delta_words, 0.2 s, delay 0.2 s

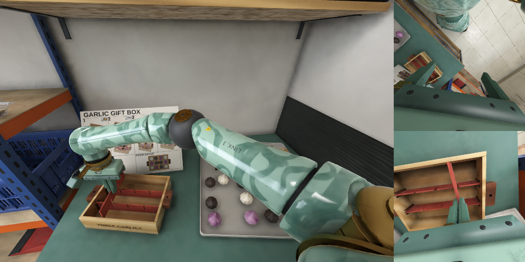R -295 451 341, 0 100 -1, -100 0 -1, 2. L -261 119 -22, 0 100 0, -76 0 -65, 110. Base. Head -40 32. Camera 536, 0 53 85, 100 0 0

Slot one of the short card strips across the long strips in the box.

R down 26 cw 5 close 2 L right 0 B500500500
